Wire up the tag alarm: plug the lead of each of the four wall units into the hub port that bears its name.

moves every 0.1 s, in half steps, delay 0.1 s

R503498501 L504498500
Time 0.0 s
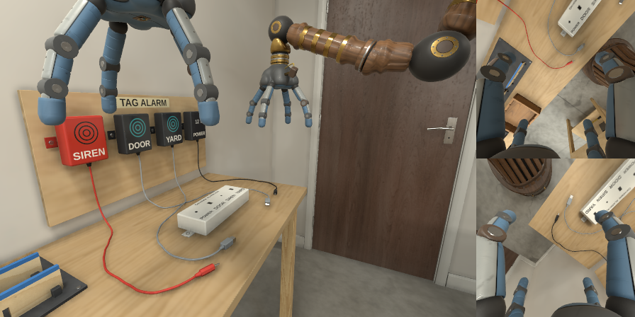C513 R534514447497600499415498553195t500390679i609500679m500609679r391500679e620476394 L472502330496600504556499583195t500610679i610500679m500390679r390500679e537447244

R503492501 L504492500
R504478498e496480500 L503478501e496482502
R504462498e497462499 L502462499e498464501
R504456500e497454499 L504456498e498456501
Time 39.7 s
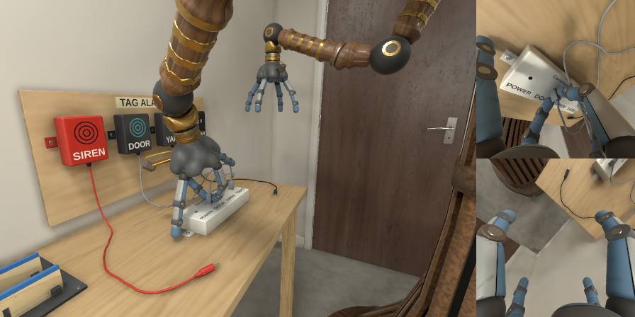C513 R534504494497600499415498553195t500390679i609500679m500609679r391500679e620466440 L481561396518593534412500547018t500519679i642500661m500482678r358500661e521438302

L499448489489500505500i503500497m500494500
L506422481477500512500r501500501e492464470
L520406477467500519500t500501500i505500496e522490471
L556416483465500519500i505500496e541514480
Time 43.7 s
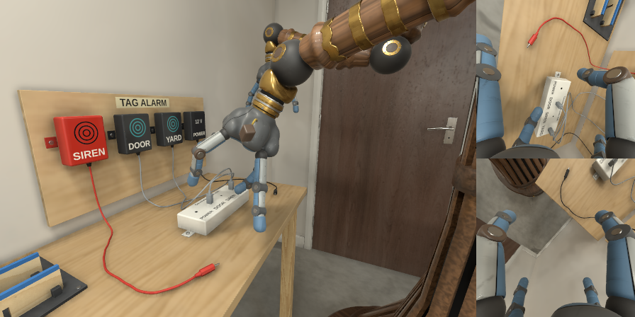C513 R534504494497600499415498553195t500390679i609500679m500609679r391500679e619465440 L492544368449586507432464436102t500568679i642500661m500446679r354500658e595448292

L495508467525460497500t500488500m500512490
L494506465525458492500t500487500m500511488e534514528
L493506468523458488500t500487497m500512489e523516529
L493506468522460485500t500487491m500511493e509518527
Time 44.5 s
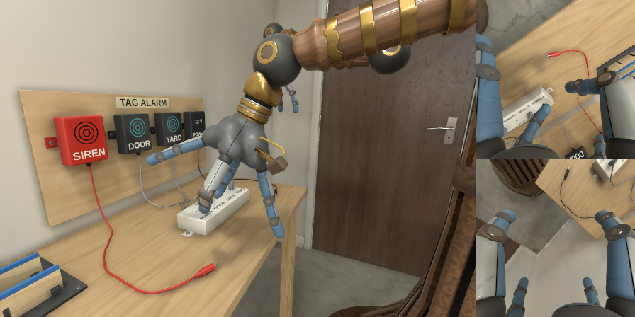C513 R534504494497600499415498553195t500390679i609500679m500609679r391500679e619465440 L489548354459591506483499401042t500536667i642500661m500474663r354500658e607454304

L492504470510460475500t500494499
L493504472508458476500t500496500
L493504472506458475500t500496500
L492506470504458476500t500495500
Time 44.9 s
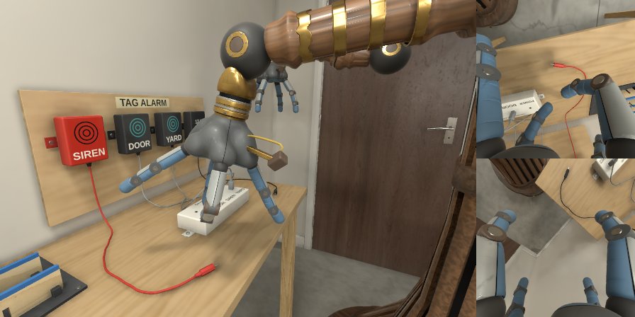C513 R534504494497600499415498553195t500390679i609500679m500609679r391500679e619465440 L487549348473596504511508401029t500527663i642500661m500478663r354500658e602461312

L492514470502458477500t500498498i503500497m500503498r501500501
L491526469501458479500t500496497i501500499m500506496r505500504
L493536472500462482500t500499500i505500496m500499500r499500500
L496542478499468485500t500499501i505500496m500498501
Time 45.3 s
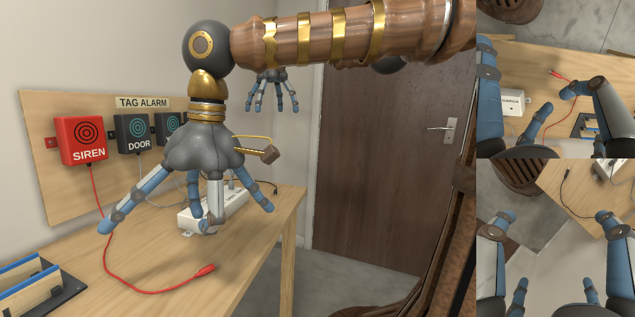C513 R534504494497600499415498553195t500390679i609500679m500609679r391500679e620465440 L485553341491600502547506412022t500522662i641500662m500481662r355500659e594468324

L498538483497474490500
L499528489497482495500
L502514495498490496500
L503504496
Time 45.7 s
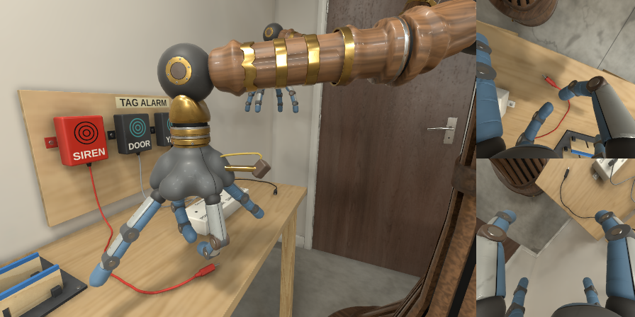C513 R534504494497600499415498553195t500390679i609500679m500609679r391500679e620465440 L484561337500600501564501423022t500521663i646500658m500479662r354500657e587472334

hold
hold
hold
hold
L510520511500502500500
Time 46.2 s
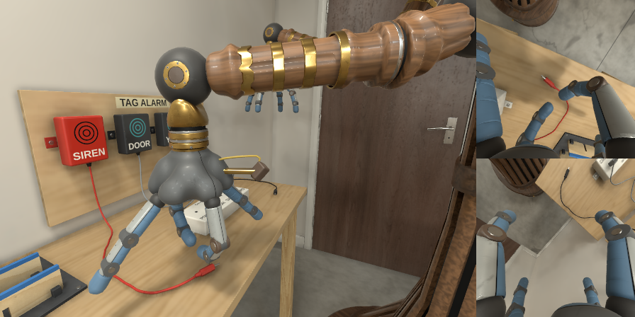C513 R534504494497600499415498553195t500390679i609500679m500609679r391500679e620465440 L484562336500600501565500424022t500521663i646500658m500479662r354500657e587473334

L518542518
L520556519500502500500
L517556516
L512542510499502503500
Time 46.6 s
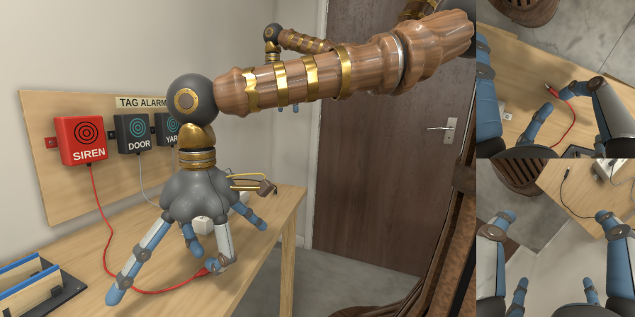C513 R534504494497600499415498553195t500390679i609500679m500609679r391500679e620465440 L487572340501600500564500423022t500521663i646500658m500479662r354500657e587473335

L506526504
L504512500500500500500
hold
hold
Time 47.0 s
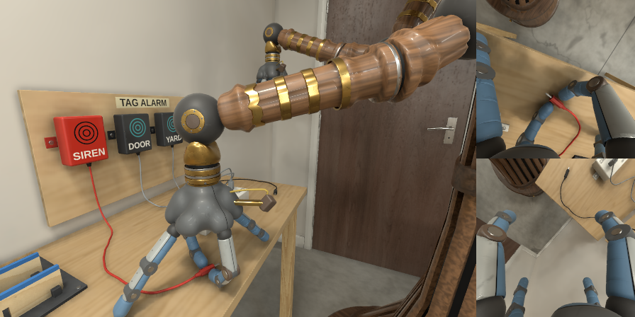C513 R534504494497600499415498553195t500390679i609500679m500609679r391500679e620465440 L488577341500600500564500423022t500521662i646500658m500479662r354500657e586473336

Lt500498501m500502501
Lt500496501m500504501
Lt500495500
Lt500495500m500505500
Lt500495500m500505500
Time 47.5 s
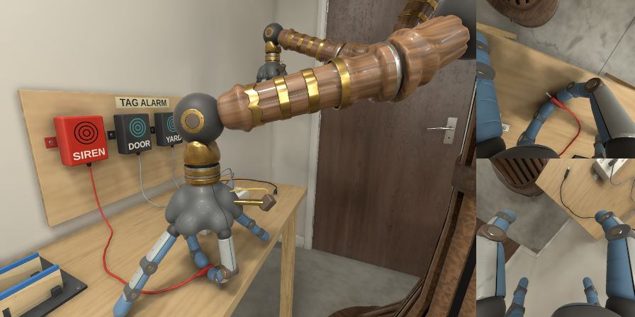C513 R534504494497600499415498553195t500390679i609500679m500609679r391500679e620465440 L488577341500600500564500423014t500517663i646500658m500483663r354500657e586473336

Lt500495500m500505500
Lt500500499m500501500
L502500499t500499498i498500502m500503497r503500503
Lt500498497i493500506m500504496r507500506
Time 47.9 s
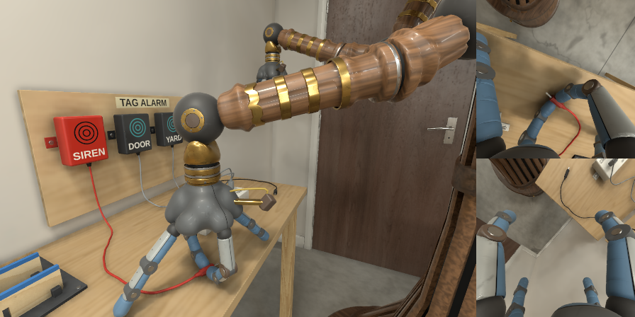C513 R534504494497600499415498553195t500390679i609500679m500609679r391500679e620465440 L488577341500600500564500423009t500514663i646500658m500485663r354500657e586473336

Lt500496498r508500506
Li492500507m500504498r508500506
Lt500497499i492500506r508500506
Li493500505r508500506
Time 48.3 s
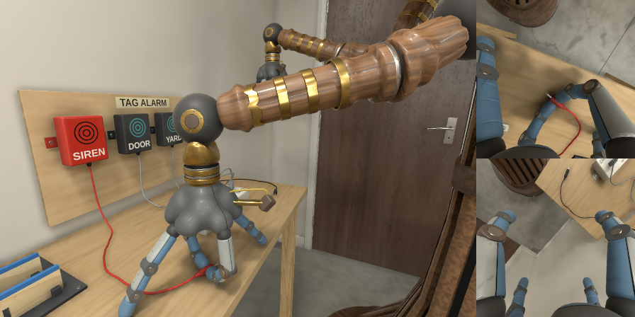C513 R534504494497600499415498553195t500390679i609500679m500609679r391500679e620465440 L488577341500600500564500423008t500514662i639500664m500486662r361500663e586473336

L503496501r508500506
L503476501500504500500i494500504r508500505
L502452504500508500500i494500504r508500505
L500424513501520502500i495500503r507500504
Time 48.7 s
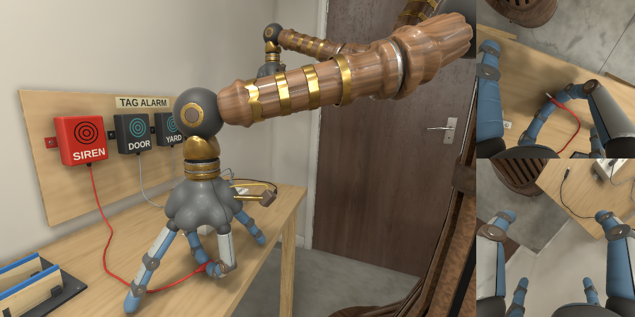C513 R534504494497600499415498553195t500390679i609500679m500609679r391500679e620465440 L488574341500600500562500422008t500514663i633500668m500486663r369500669e587473335

L501404524503536501500
L500404536503550501500i496500502
L501418542501560502500
L499450547501566502500
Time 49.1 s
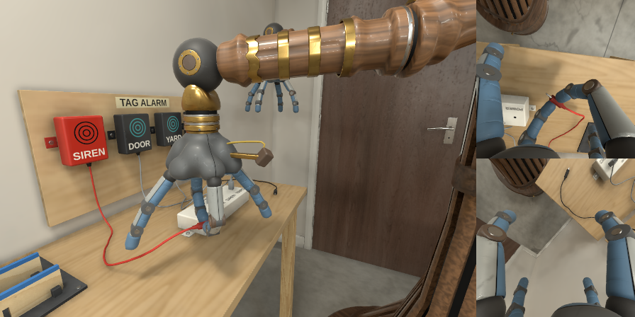C513 R534504494497600499415498553195t500390679i609500679m500609679r391500679e620465440 L487555347499600501536501407008t500514663i627500671m500486663r374500672e590470328

L497478548501568502500
L497494548501568502500
L498498546501568502500
L500498545502566504500
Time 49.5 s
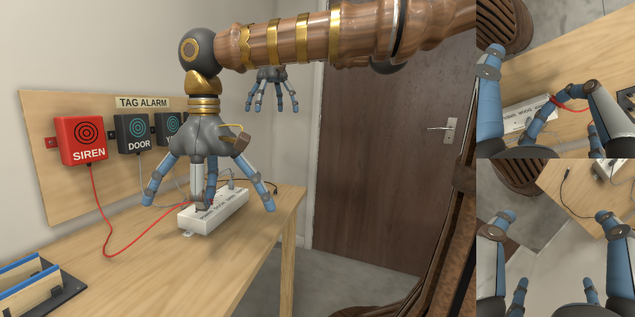C513 R534504494497600499415498553195t500390679i609500679m500609679r391500679e619465440 L486550358498600501486501401008t500514663i626500672m500486663r374500672e585467320

L500504545502564504500
L500528540502558504500
L500554536502550504500
L501568524502534504500
